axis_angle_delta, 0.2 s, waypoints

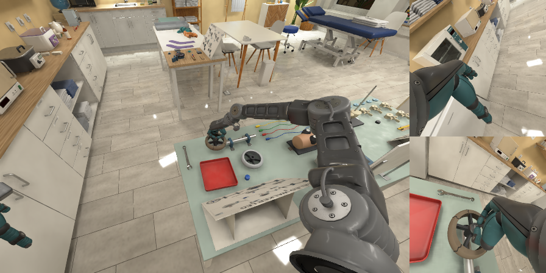R 457 -628 98, -1 1 -100, 96 29 0, 2, tips 18 33 107, 18 57 108, 7 45 63, -10 42 56. L 600 60 391, 0 0 -100, -100 0 0, 96, tips 15 12 123, 21 -106 124, 4 -106 125, -13 -107 122. Head -60 47. Camera 201 -69 766, 35 -59 -73, -86 -51 0

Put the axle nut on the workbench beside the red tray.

right position: -0.2 0.0 0.0; rotation: 0.40 0.90 -0.19 0.2; gripper: 0.0; thumb: 0.0 0.7 -0.4; index: 0.2 -0.9 -0.5; middle: 0.0 0.0 0.0; ring: 0.0 0.0 0.0
left position: 0.0 0.0 0.0; rotation: -0.06 0.31 0.95 0.1
head: 0.2 0.0
